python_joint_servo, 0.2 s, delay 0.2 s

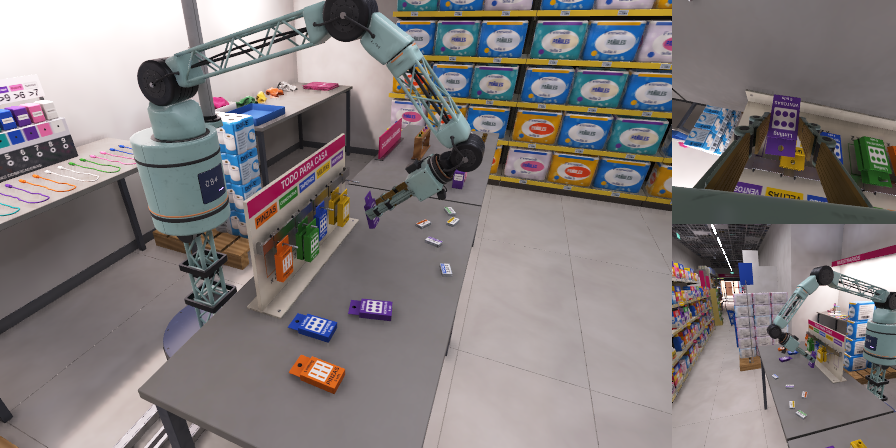R joints -5 69 71 5 88 -1, 733 85 998, -75 2 -66, 2 -100 -6, 54. Torso joints 340. Base. Camera 1068 -979 1574, -36 79 -50, 91 41 -1
arm.servo_j([-0.082, 1.212, 1.235, 0.083, 1.542, -0.010])
arm.gripper.move(0.054)
torso.move(0.340)
base.move(0.000, 0.000, 0.000)

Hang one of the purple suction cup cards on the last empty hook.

arm.servo_j([-0.157, 1.293, 1.169, 0.143, 1.746, 0.103])
arm.gripper.move(0.053)
